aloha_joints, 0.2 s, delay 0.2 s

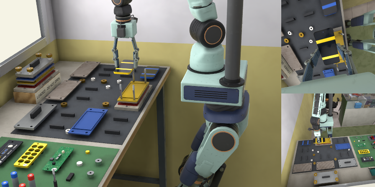R joints -33 13 -45 129 13 43 -112, 380 -53 140, 1 -1 -100, -100 -2 -1, 69. Torso joints 393. Base. Camera -194 1584 776, 27 -87 -41, -96 -28 -5
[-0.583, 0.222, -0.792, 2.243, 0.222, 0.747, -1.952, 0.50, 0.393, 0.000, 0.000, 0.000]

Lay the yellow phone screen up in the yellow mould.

[-0.739, 0.090, -0.773, 2.376, 0.090, 0.706, -1.693, 0.45, 0.393, 0.000, 0.000, 0.000]
